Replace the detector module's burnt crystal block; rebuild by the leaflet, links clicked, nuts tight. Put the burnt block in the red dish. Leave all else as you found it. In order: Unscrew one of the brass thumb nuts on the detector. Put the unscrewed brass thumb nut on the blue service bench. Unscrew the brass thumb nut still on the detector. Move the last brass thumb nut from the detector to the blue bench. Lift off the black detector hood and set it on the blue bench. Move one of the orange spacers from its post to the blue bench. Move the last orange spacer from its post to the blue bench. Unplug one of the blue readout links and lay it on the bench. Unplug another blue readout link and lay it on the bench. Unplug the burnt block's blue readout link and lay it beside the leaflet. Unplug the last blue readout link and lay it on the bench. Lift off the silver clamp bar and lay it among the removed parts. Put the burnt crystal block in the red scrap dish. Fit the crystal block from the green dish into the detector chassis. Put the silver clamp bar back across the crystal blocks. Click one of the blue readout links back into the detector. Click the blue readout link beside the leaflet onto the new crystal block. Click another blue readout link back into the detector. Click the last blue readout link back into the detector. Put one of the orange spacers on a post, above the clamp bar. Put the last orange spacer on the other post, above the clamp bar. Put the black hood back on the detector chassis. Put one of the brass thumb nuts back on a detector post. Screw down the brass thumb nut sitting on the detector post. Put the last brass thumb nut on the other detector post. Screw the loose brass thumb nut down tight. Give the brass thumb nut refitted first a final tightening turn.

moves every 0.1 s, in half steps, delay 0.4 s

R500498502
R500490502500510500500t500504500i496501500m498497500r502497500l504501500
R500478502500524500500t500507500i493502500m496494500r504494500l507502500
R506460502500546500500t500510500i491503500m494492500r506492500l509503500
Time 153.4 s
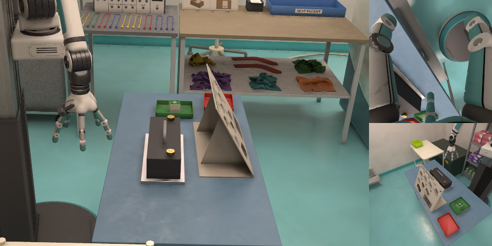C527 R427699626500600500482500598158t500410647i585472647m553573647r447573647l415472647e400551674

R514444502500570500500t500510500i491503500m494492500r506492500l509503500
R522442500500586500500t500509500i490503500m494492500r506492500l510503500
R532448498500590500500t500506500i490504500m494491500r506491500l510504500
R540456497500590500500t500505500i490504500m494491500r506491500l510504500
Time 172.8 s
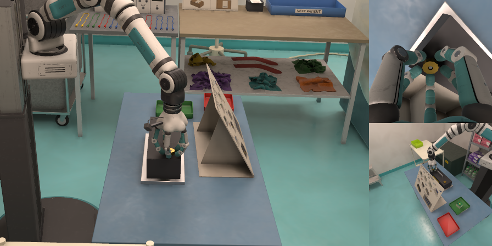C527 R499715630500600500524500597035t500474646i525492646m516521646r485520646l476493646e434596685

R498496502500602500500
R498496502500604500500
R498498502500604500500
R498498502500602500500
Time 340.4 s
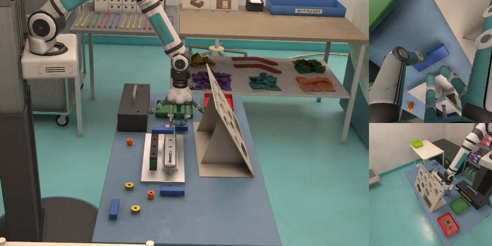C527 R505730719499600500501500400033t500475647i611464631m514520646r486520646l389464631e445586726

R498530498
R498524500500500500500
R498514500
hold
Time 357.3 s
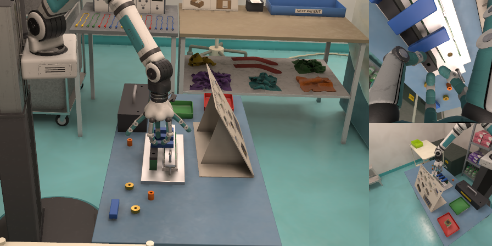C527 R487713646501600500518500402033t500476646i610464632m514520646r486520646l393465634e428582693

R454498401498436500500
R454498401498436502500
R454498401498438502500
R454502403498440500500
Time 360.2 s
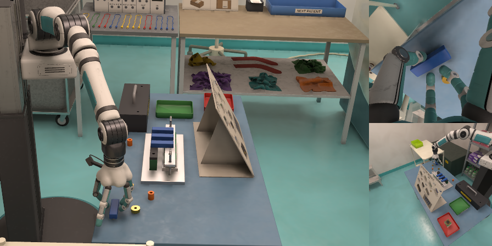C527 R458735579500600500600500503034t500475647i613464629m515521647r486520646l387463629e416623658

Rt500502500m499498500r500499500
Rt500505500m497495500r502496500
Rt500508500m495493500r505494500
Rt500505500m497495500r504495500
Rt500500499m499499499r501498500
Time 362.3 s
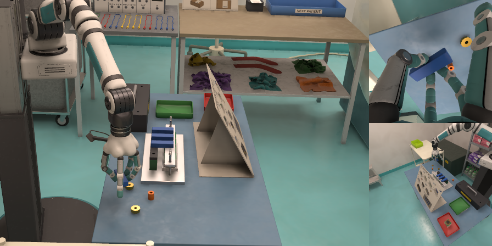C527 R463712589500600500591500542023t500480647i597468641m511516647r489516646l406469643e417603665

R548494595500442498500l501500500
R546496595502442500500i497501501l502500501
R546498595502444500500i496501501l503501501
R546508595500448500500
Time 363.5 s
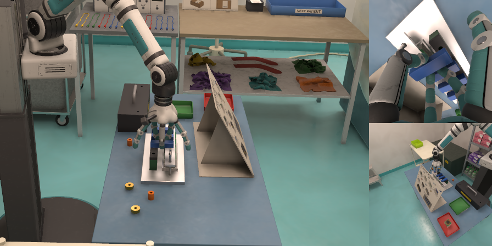C527 R491716644500600500497500600023t500480647i589471645m511516647r488516646l411471645e430586692

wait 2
R496506500500504500500t500514492i504499499m495489494r505490495l496499498
R496516500500506500500t500524484i505498498m490481487r510483488l495499498
R498520500t500530479i503499499m486477483r513478484l497499499
R498518502i499500501m487477483l501500501
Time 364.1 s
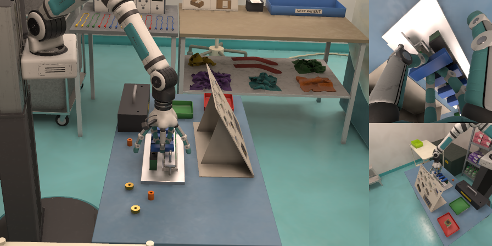C527 R491719644500600500496500600023t500480647i589471645m511516647r488516646l411471645e432588691

R498516502i497501501l503501501
R498520502r511478485
R498520502i498501501m485478483r513480485l502501501
hold
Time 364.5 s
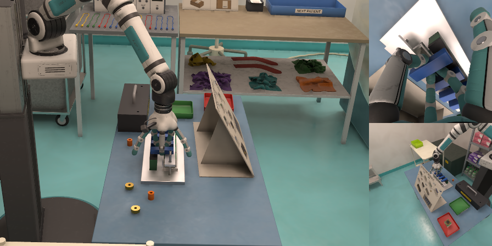C527 R491722644500600500499500600021t500481646i593470643m510515646r490515645l406470643e433590690

hold
R496504504
R496492504
R498490504
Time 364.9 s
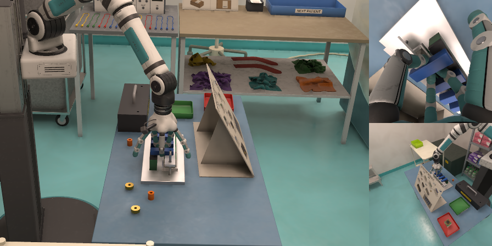C527 R491723643500600499499501600020t500482645i590471645m509515645r491515644l410471644e433590690

hold
hold
Rt500515492m493488493r507489494
Rt500501500m500500501r501500500
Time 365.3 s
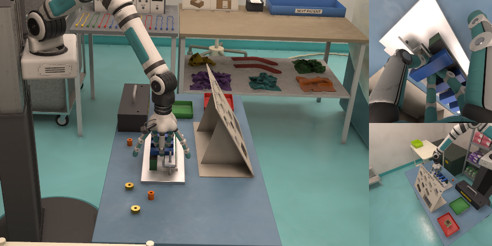C527 R491722643500600500499500600020t500482645i590471645m508515645r491516645l410471645e433590690

Rt500499500m501500500r499500500
Rm501500499r499500499
Rt500501498m501501499r499501499
Rt500501499r499501500
Rt500500498m502502500r498502500
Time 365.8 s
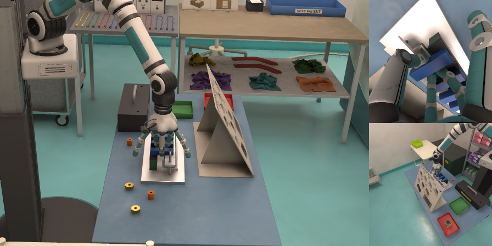C527 R491722644500600500499500600022t500480647i590471645m509516646r491517645l410471645e433590690

R498494502
R498476502t500500499r499501500
R496458498500502500500
R494446480500508500500i502499499m500501500l498499499
R491442454500514500500t500499501i512496493m502501501r498501501l488496493
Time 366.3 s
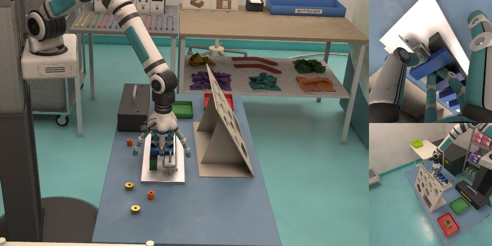C527 R491721644500600500499500600026t500478646i590471645m510518645r490518645l410471645e433589690

R487460424500522500500t500498502i515495491m503501501r497501502l487496492
R482482400500528500500i515495490m503501501l487496492
R480498390502532500500t500498501i512496491r498501501l488496491
R480508390500532500500t500499500i509497493l490496492
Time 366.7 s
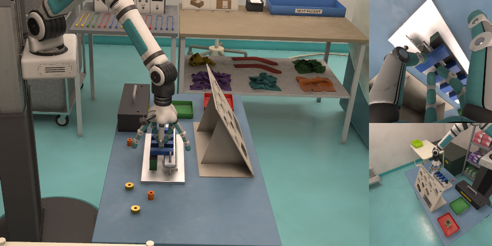C527 R491712640500600500503500600027t500478645i591471644m511519646r489518645l409471645e430586691

R482526396498530500500i506498495
R484546408498530500500l496499496
R487566434498526500500
R491574462498520500500l499500499
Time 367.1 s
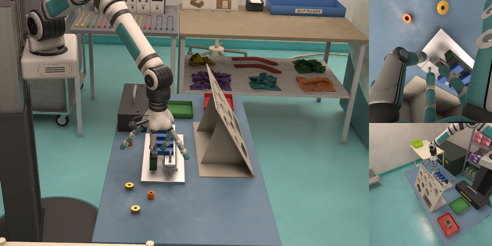C527 R488709621500600501522499598032t500476647i607466635m514519646r486519646l394466636e427591682

R496558486498512498500
R498536498l498499498
R498516502l496499496
R498504502500500500500
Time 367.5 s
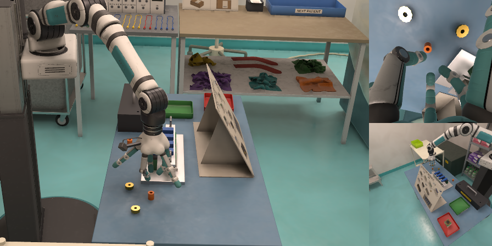C527 R484721600499600501545500589033t500475647i612464630m514520646r486520647l390464632e428608671

R498498502
hold
hold
hold
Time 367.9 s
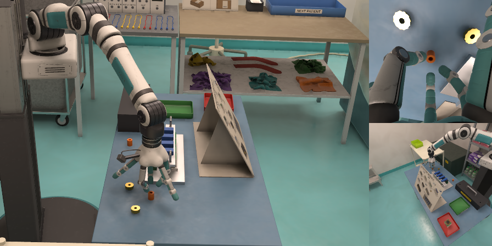C527 R484729599500600500548500588033t500475647i612464630m514520646r486520647l390464631e429615668

R498518504
R498536504
R498540502
R500530500
R498516502
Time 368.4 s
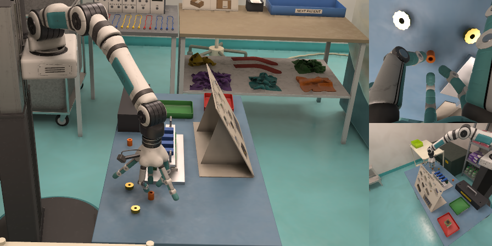C527 R484729599500600500548500588033t500475647i612464630m514520646r486520647l389464631e429616668

hold
R498498502
hold
R498498502t500502500m499499500r501499500l498499498
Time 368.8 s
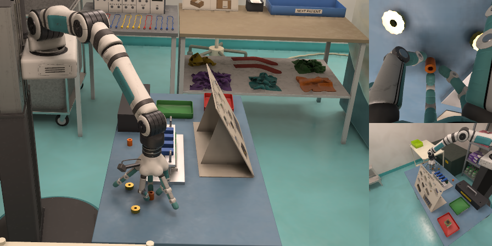C527 R484737599500600501548500588033t500475647i612464630m514520646r486520647l389464631e430621667

Rt500505500m497496500r503496500
Rt500509500m495493500r505493500
Rt500510500m494491500r506491500
Rt500503499m499498499r501498499
Rt500506497i498501502m497495497r503495497l501500501
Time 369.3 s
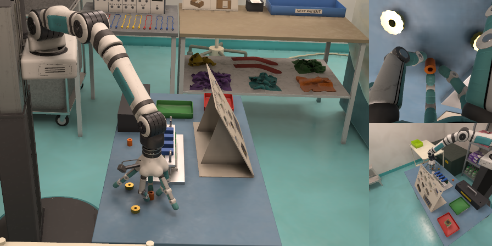C527 R484738599500600501548500588032t500476647i612464630m514520647r486520647l389464631e430622667

Rt500506496i494502505m497495496r504495496l505501504
Ri492502506r504496498l508502506
R498494502i494502505m497496498r503496498l507502506
R498480502i494502505l506502505
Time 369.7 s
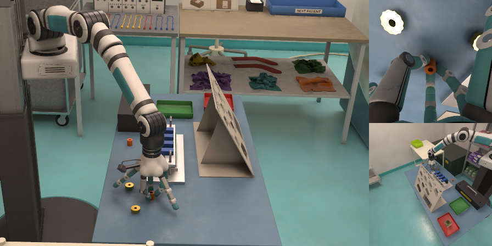C527 R484737599500600500548500588017t500484647i612464630m510513647r490514647l389464631e430622667

R498460502500506500500i494502504l506502504
R500432506500536500500i494502504l504502503
R504410514500570500500
R510406526500586500500i494502504l504501502
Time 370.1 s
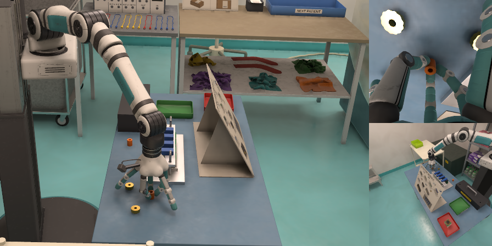C527 R484737599500600500548500588015t500485646i605466636m509513646r491513646l395466636e430621667

R515412540500590500500
R521426552500592500500
R527440562500592500500l504501502
R531458573502588502500l504502502
